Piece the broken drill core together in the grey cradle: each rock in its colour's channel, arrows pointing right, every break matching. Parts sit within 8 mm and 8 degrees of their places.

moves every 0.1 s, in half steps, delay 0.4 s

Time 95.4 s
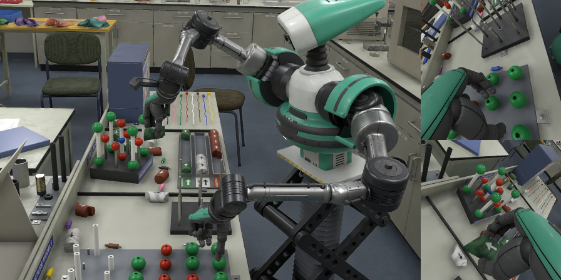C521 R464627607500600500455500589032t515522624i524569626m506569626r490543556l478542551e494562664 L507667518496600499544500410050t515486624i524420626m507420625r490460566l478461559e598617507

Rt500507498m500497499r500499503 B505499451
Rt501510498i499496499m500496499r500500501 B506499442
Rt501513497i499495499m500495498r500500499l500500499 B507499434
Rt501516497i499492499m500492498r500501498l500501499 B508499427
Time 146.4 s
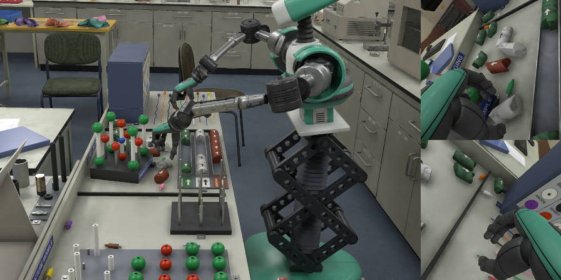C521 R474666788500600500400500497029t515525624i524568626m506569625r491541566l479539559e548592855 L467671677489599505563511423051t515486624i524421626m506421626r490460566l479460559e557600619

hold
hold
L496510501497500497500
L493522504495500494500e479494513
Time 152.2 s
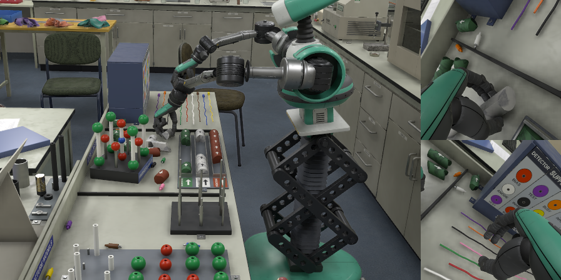C521 R474650808500600500400500497029t515525624i524568626m506569625r491541566l479539559e564594863 L462682755512599489591484462032t515476624i523429626m507429625r490457556l478458551e520599682

Lt500513500i500489500m500489500r500501504l500501502
Lr500502507l501502505
Ll500501503
L500500500r500500504l501502504
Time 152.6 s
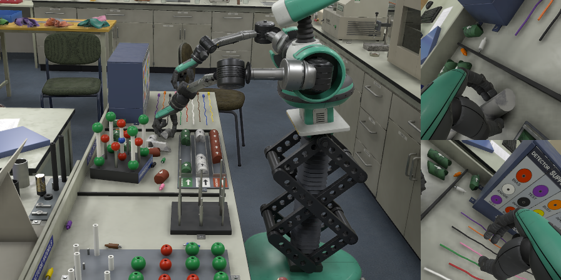C521 R474650808500600500400500497029t515525624i524568626m506569625r491541566l479539559e564594863 L461683756502600498592497462038t515479624i523425626m507425626r490457556l478458551e520600678

L496500501r500500502l501501503
L488500505501500502500r500500502
L482498507r500500502l500500502
L481498508r500500502
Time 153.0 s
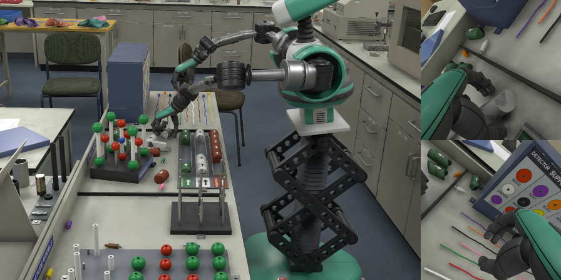C521 R474650808500600500400500497029t515525624i524568626m506569625r491541566l479539559e564594863 L460683756501600500592499462060t515490624i523415626m507415625r490459563l478460555e520602676

L482498507
L484500506r500501501l500500501
L484500506
L484500506
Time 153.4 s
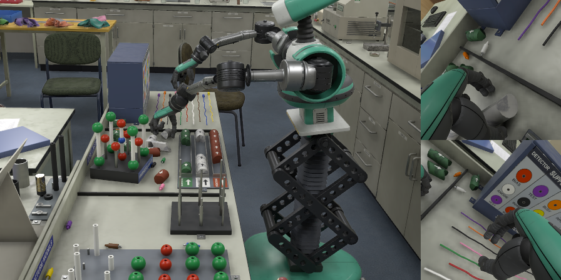C521 R474650808500600500400500497029t515525624i524568626m506569625r491541566l479539559e564594863 L458683757500600500592500462061t515491624i523415626m507415625r490459565l479461558e520603678

L484496506
L482492507
L482486507
L484482506
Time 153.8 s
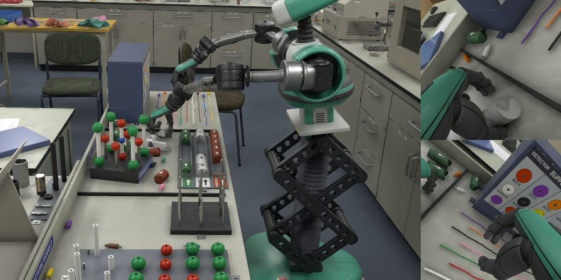C521 R474649808500600500400500497029t515525624i524568626m506569625r491541566l479539559e564594863 L454683759500600500592500462062t515492624i523415626m507415625r490460566l478461559e520604681

L488482505
L493484504
L500486500
L509486495
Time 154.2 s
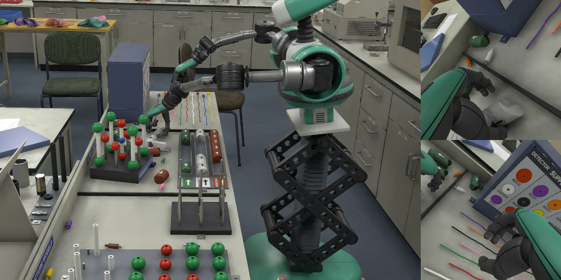C521 R474650808500600500400500497029t515525624i524568626m506569625r491541566l479539559e564594863 L451682760500600500592500462061t515492624i523415626m507415625r490460567l478461560e520605684

L512488495
L509494498
hold
hold
